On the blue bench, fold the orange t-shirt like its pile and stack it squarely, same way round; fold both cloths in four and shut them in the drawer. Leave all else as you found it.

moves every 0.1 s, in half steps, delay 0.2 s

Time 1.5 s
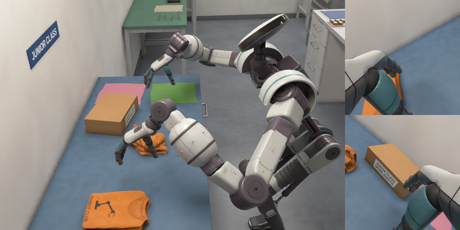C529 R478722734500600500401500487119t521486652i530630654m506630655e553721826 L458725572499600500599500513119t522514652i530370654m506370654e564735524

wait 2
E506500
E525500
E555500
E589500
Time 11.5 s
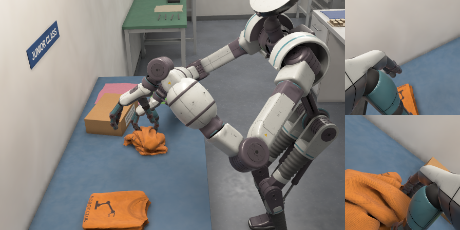C529 R460751666500600500400500495064t522514653i530598654m506599655e532721772 L458682572500600500599500513119t522514652i530370654m506370654e564699533

Rt500504500i500495500m500495500
Rt500504500i500495500m500495500
Rt500504500i500495500m500495500
Rt500504500i500496500m500495500
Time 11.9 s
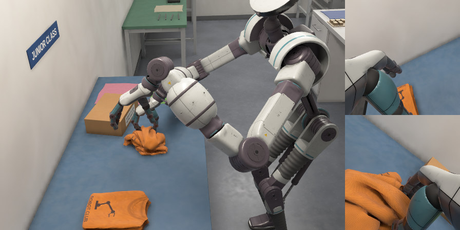C529 R460751666500600500400500495054t522518653i530592654m506594655e532721772 L458682572500600500599500513119t522514652i530370654m506370654e564699533

Rt500504500i500496500m500495500
Rt500504500i500496500m500495500
Rt500504500i500496500m500495500
Rt500505500i500496500m500495500
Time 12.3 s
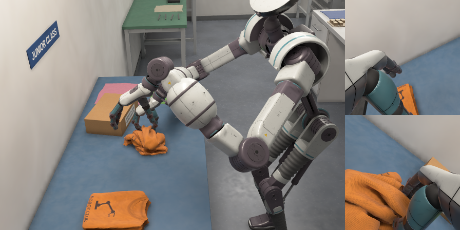C529 R460751666500600500400500495043t522523653i530586654m506587655e532721772 L458682572500600500599500513119t522514652i530370654m506370654e564699533

Ri500496500m500495500
Rt499505500i500495500m500495500
Rt499505500i500495500m500495500
Rt500505500i500495500m500495500
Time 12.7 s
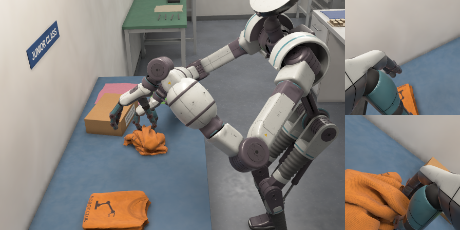C529 R460751666500600500400500495033t522528653i529582655m506581655e532721772 L458682572500600500599500513119t522514652i530370654m506370654e564699533

Rt500505500i500495500m500495500
Rt500505500i500495500m500495500
Rt500505500i500495500m500495500
Rt500505500i500495500m500495500
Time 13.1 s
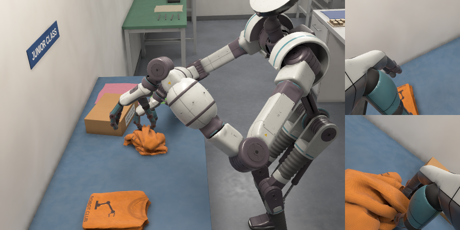C529 R460751666500600500400500495023t521533653i529576655m506576655e532721772 L458682572500600500599500513119t522514652i530370654m506370654e564699533

Rt500505500i500495500m500495500
Rt500505500i500494500m500495500
Rt500506500i500494500m500494500
Rt500506500i500494500m500494500
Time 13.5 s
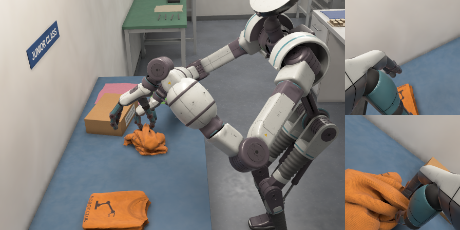C529 R460751666500600500400500495011t522538653i529571655m506570655e532721772 L458682572500600500599500513119t522514652i530370654m506370654e564699533

Rt500506499i500493499m500494499
Rt500507499i500493498m500494499
Rt500508498m500497498
Rt501518495i500488496m500494497
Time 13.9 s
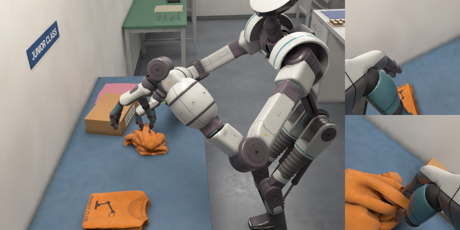C529 R460751666500600500400500495003t522541654i530565655m506564656e532721772 L458682572500600500599500513119t522514652i530370654m506370654e564699533

Rt502528490i499482493m501491495
Rt503530489i499480492m501490495
hold
hold
Rt502530489i493484493
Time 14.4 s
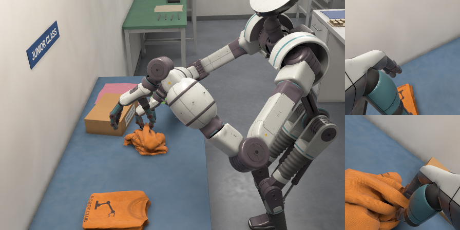C529 R460751666500600500400500495001t522542654i534563655m506564655e532721772 L458682572500600500599500513119t522514652i530370654m506370654e564699533

hold
Rm501489495
Rt504530489i498482492
hold
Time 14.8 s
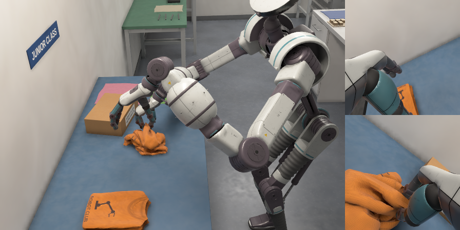C529 R460751666500600500400500495001t520542654i531563655m506564655e532721772 L458682572500600500599500513119t522514652i530370654m506370654e564699533

hold
Ri493485493
hold
hold
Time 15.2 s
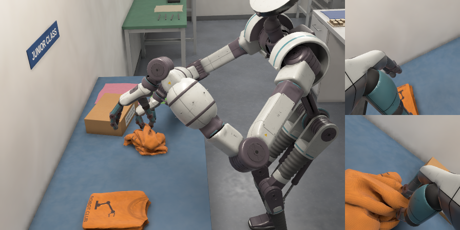C529 R460751666500600500400500495000t521542654i537560654m507564656e532721772 L458682572500600500599500513119t522514652i530370654m506370654e564699533

Ri500482492
hold
hold
hold
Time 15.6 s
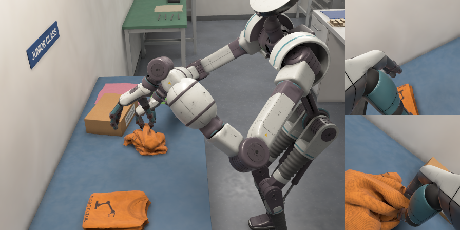C529 R460751666500600500400500495000t518543654i527563655m507563655e532721772 L458682572500600500599500513119t522514652i530370654m506370654e564699533

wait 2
R500486500
R501468498
R501446494
R501434489e470464497
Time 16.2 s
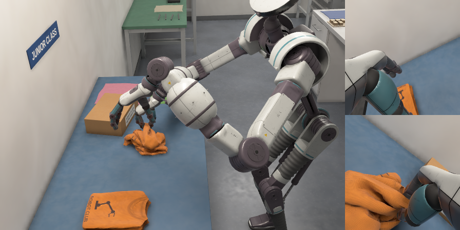C529 R460748666500600500400500495000t518543654i529562655m507563656e531720772 L458682572500600500599500513119t522514652i530370654m506370654e564699533

R504428488499498506500e465450506
R504428488498496512500e473456508
R507430486499496515500e477462506
R508430484498496517500e473448508
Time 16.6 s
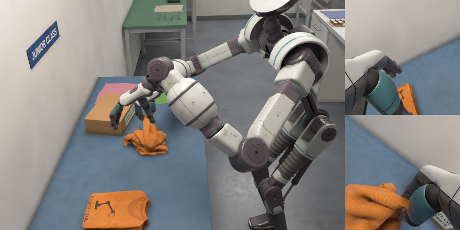C529 R461736664496600500400496494000t518543654i529562655m507563656e526713772 L458682572500600500599500513119t522514652i530370654m506370654e564699533

R510432481499496520500e475452505
R509432478499496520500e478464495
R512434473497496519500e473454495
R512436473498496517500m500489494e472444494
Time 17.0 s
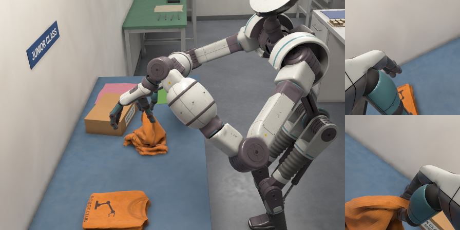C529 R462721661482598498402482491000t518543654i529563655m507564656e521704773 L458682572500600500599500513119t522514652i530370654m506370654e564699533

R510442473498498517500e472442494
R510452476498498512500e474448493
R508464481499498511500e483464493
R505472487499498506500t506530489
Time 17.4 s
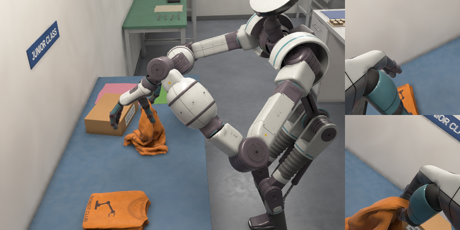C529 R464707654469595496406469489000t518543654i529563655m506563655e514691771 L458682572500600500599500513119t522514652i530370654m506370654e564699533

R504488493498498504500
hold
Ri500481492 L500500500
hold
